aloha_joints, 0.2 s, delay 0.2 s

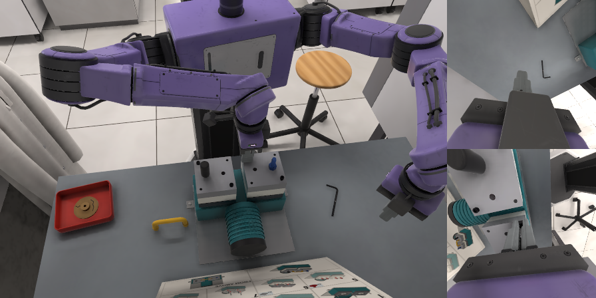R joints 128 33 70 121 -35 -91 28, 366 -60 166, 0 0 -100, -98 20 0, 8. L joints 107 28 79 66 -37 -114 13, 612 175 181, 0 0 -100, -88 -48 0, 0. Torso joints 653. Base. Camera 770 -243 807, -56 17 -81, 30 95 -1
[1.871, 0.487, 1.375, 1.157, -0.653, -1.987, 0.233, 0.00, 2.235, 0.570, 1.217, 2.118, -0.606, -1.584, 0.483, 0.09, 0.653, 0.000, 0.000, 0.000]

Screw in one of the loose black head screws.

[1.871, 0.487, 1.375, 1.157, -0.652, -1.988, 0.232, 0.00, 2.452, 0.479, 1.024, 2.118, -0.515, -1.394, 1.262, 0.00, 0.653, 0.000, 0.000, 0.000]
